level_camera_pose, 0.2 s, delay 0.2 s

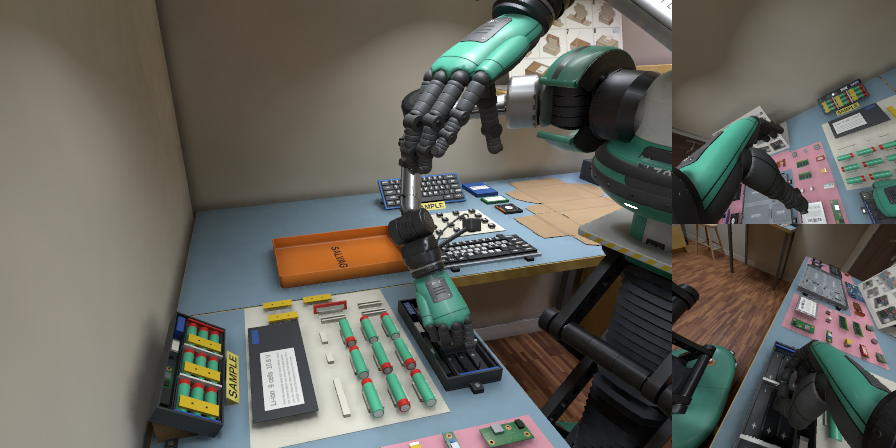R 208 505 599, 28 95 10, 15 6 -99, 0, tips 17 36 106, 19 54 108, 7 45 63, -10 43 56, -22 42 51. L 127 122 458, 0 100 0, 90 0 44, 96, tips 15 12 123, 21 -106 124, 4 -106 125, -13 -107 122, -28 -104 102. Base. Camera 531, -1 41 91, 100 3 0
R552626400528595510515506401000t500500500i500500500m500500500r500500500l500500500 L532531365500600500590500544096t500500500i500500500m500500500r500500500l500500500 B500500500

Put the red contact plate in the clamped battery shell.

R544620404524597510514506401004t500497500i499507500m499499510r500497508l501498506
